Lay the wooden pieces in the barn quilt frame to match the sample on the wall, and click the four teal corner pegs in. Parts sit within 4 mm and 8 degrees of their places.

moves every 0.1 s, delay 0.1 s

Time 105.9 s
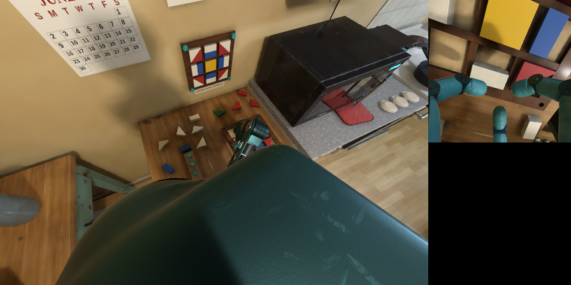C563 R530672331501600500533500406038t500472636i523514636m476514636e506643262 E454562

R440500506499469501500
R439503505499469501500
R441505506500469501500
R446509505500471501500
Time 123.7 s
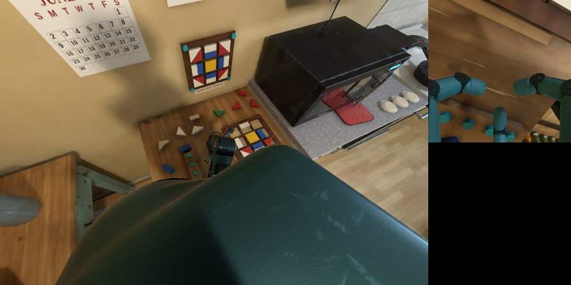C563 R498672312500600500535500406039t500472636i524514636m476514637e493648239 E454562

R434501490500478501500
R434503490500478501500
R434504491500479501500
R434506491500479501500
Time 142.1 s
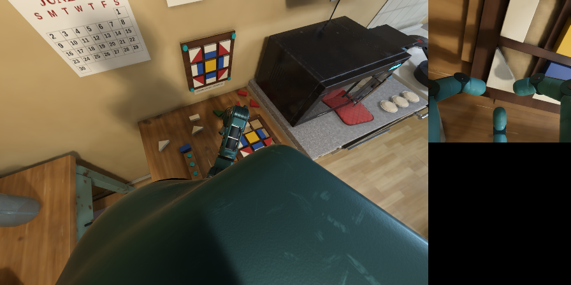C563 R520676349501600500520500402040t500472637i524514637m476514637e503640270 E454562

R455493461500486500500
R452495457499484500500
R450496456499483501500
R450497456499482501500
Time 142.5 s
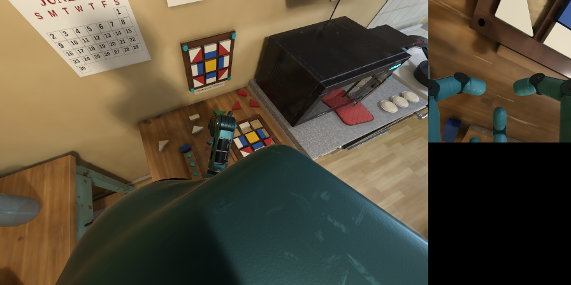C563 R502673333501600501539501408040t500472637i524514637m476514637e496646256 E454562

R450498456499479500500
R450499455499477500500
R450499456499476501500
R450499456498475501500
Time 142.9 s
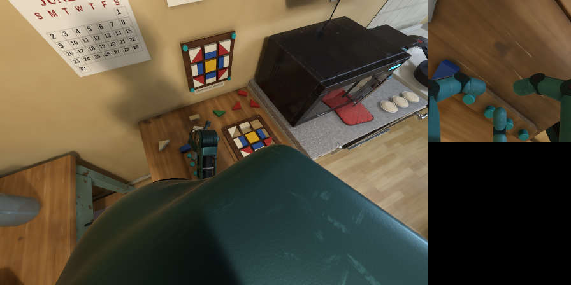C563 R481672314501600501565500424040t500472637i524514637m476514637e492648242 E454562

R450500456499473501500
R449501456499470501500
R449501455499469501500
R449500455499468501500
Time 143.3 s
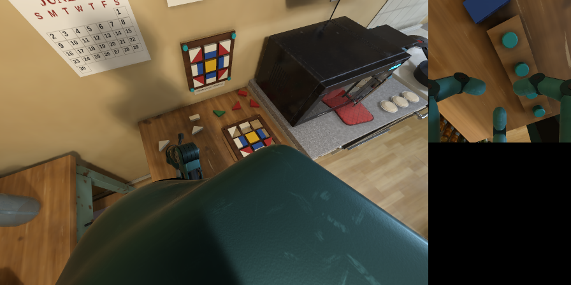C563 R460672296501600501590499456040t500472637i524514637m476514637e493648233 E454562

R451500458499469501500
R456501461499471501500
R463502468499476501500
R471501475499481501500
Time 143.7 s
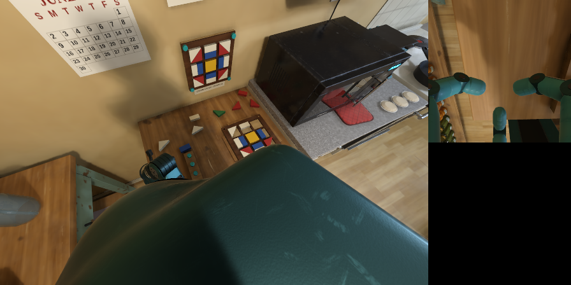C563 R441672279501600501600499497040t500472637i524514637m476514637e493648234 E454562

R481501484499488501500
hold
R498500499
hold
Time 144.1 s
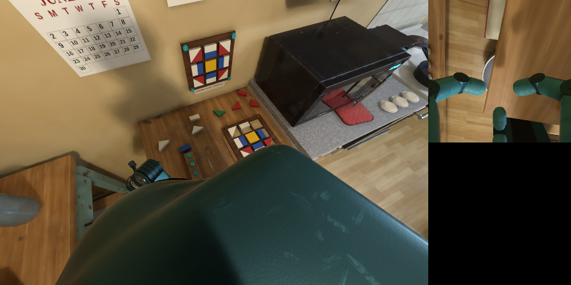C563 R435673273500600501599500511040t500472637i524514637m476514637e492648235 E454562

hold
B496500496
B485500486
B470501472
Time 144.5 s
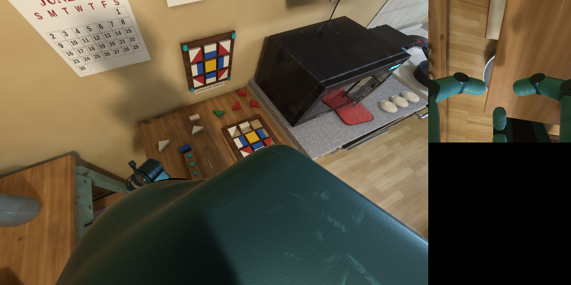C564 R435673273500600500599500511040t500472637i524514637m476514637e493648234 E454562

B456502459
B446502451
B441503448
R501500499 B443503448
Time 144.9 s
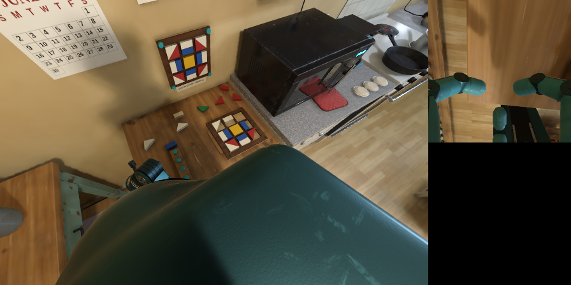C563 R434672273500600500599500511040t500472637i524514637m476514637e494648233 E454562

B449502453
B460501465
B475501477
B490500489
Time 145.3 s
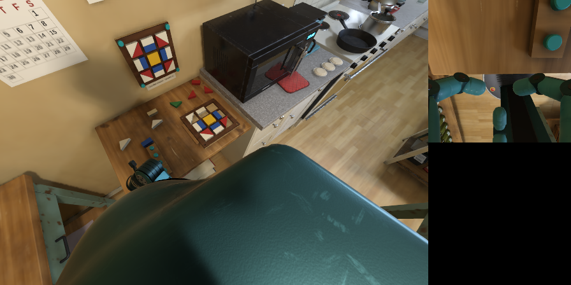C563 R434672274499600500599501511040t500472637i524514637m476514637e491648236 E454562

R496501502 B499500492
R496501502 B501500485
B501500472
B500500461
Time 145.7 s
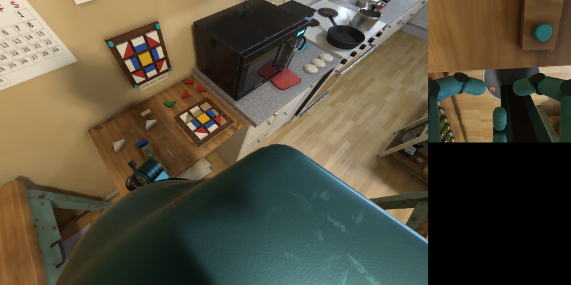C563 R435673273500600500599500511040t500472637i524514637m476514637e493648235 E454562

R503499499 B500500452
B500500444
B500500437
B500500430
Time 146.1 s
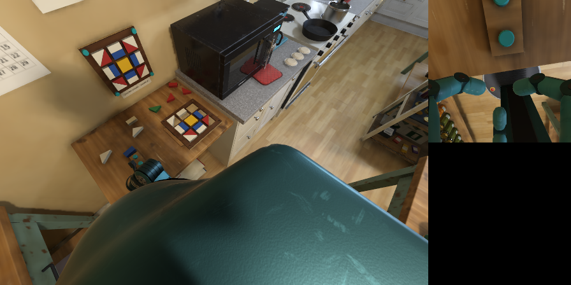C563 R434672274500600500599500511040t500472637i524514637m476514637e492648235 E454562

R500500501 B500500425
B500500420
B500500418
B500500416
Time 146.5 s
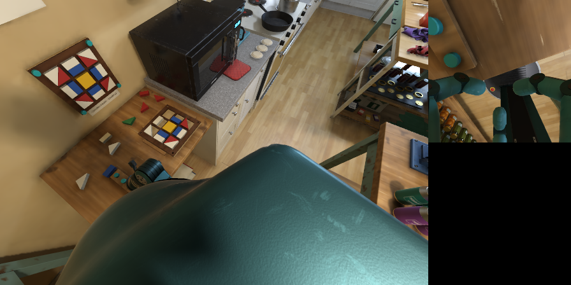C563 R435672274500600500599500511040t500472637i524514637m476514637e492648236 E454562

B500500416
B500500417
B500500420
B500500424
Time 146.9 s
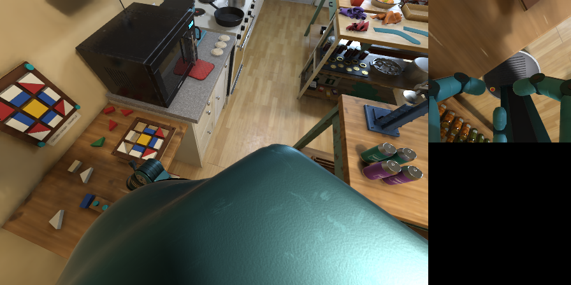C563 R435673274500600500599500511040t500472637i524514637m476514637e493648235 E454562

B500500430
B500500437
B500500445
B500500453
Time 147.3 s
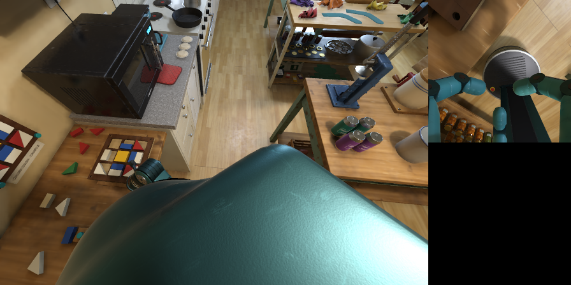C563 R434672274500600500599500511040t500472637i524514637m476514637e492648235 E454562

B500500463
R500500499 B500500473
B500500483
R499500499 B501500493
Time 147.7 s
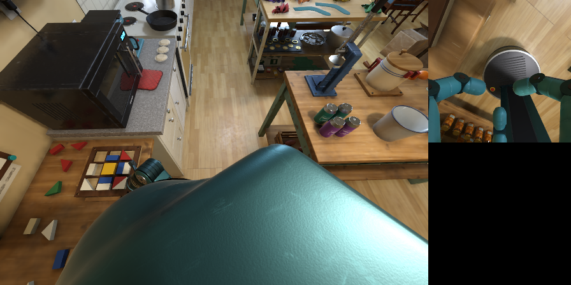C563 R434672274500600500599500511040t500472637i524514637m476514637e492648235 E454562

B508500502
B521500507
B535501511
B547501514
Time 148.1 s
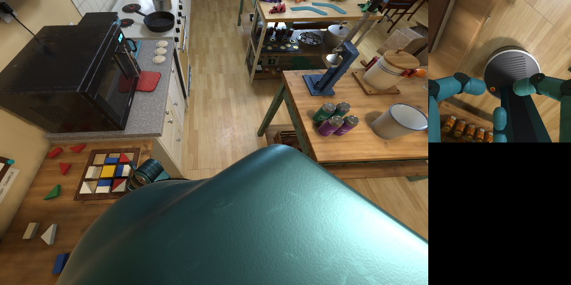C563 R434672274499600501599501511040t500472637i524514637m476514637e489648238 E454562

B556501516
B563501516
B564501518
B562501518
